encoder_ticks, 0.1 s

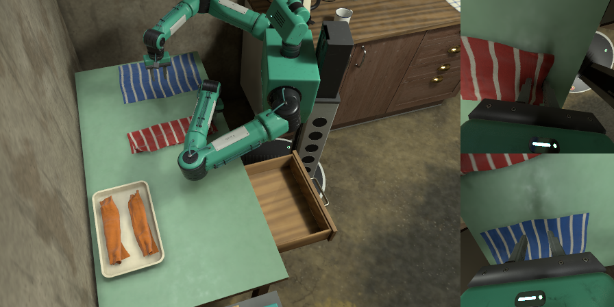R joints 101 26 -93 91 98 -91 -44, 617 -83 935, 3 0 -100, 95 32 3, 44. L joints 79 32 -86 133 80 -96 29, 378 77 814, 3 1 -100, -94 -33 -3, 25. Torso joints 501. Base. Camera 298 1247 2139, -1 -60 -80, -100 -1 2
3198,2346,991,3082,3168,1012,1549,44,2945,2407,1069,3557,2956,960,2381,25,501,0,0,2048

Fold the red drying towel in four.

3198,2346,991,3081,3168,1012,1548,44,2944,2410,1068,3550,2960,961,2372,19,500,0,0,2048
